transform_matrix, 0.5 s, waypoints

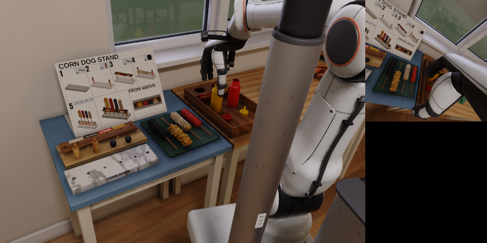R 530 18 293, -1 -1 -100, 100 5 -1, 102, tips 22 4 177, 33 125 178, 9 129 178, -14 57 94, -31 55 85. Base. Camera -327 345 749, 80 -21 -56, -23 -97 4
matrix: -0.053 0.999 -0.006 0.530 0.999 0.053 -0.011 0.018 -0.011 -0.007 -1.000 0.293; gripper: 0.102; thumb: 0.022 0.004 0.177; index: 0.033 0.125 0.178; middle: 0.009 0.129 0.178; ring: -0.014 0.057 0.094; little: -0.031 0.055 0.085
base: 0.000 0.000 0.000

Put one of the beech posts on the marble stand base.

matrix: -0.140 0.990 0.001 0.543 0.990 0.140 -0.005 0.148 -0.005 0.000 -1.000 0.239; gripper: 0.060; thumb: 0.022 0.025 0.177; index: 0.033 0.101 0.178; middle: 0.009 0.105 0.178; little: -0.030 0.055 0.084
